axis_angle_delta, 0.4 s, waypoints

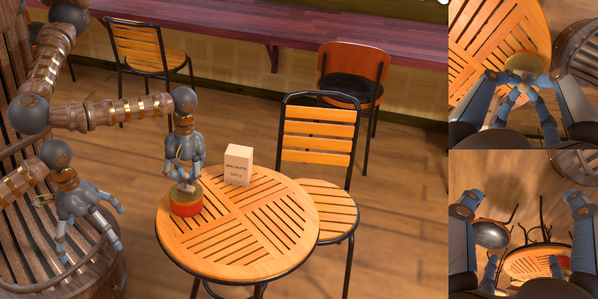R 497 -102 738, 18 10 -98, -1 99 10, 195, tips 0 -110 179, 109 0 179, 0 109 179, -109 0 179. L 571 225 771, 0 -1 -100, -28 -96 1, 21, tips 0 21 174, 19 0 174, 0 -20 174, -21 0 174. Camera 1440 -724 1841, -48 64 -60, 79 61 1

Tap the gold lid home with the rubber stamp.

right position: -0.2 0.0 0.1; rotation: -0.15 -0.97 0.18 0.1; index: 0.0 0.0 0.0
left position: 3.2 1.9 2.4; rotation: 0.60 -0.80 0.08 0.1; gripper: 0.6; thumb: 0.0 -2.1 -1.3; index: -3.2 0.0 -2.2; middle: -0.1 3.2 -2.3; ring: 3.2 -0.1 -2.2
